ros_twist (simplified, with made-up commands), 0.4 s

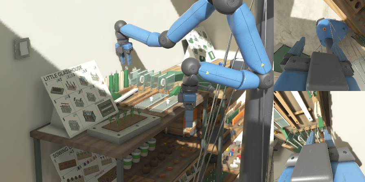R 547 -568 192, -12 -21 -97, 88 -48 -1, 34. L 211 251 134, 0 0 -100, 0 -100 0, 94. Base. Camera 301 1917 734, 7 -96 -28, -100 -7 1

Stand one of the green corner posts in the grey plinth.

right_twist: {linear: {x: 0.004, y: -0.017, z: -0.044}, angular: {x: -0.04, y: 0.03, z: 0.10}}
right_gripper: {position: 0.034}
left_twist: {linear: {x: 0.000, y: 0.000, z: 0.000}, angular: {x: 0.00, y: 0.00, z: 0.00}}
left_gripper: {position: 0.094}
cmd_vel: {linear: {x: 0.000, y: 0.000}, angular: {z: 0.000}}
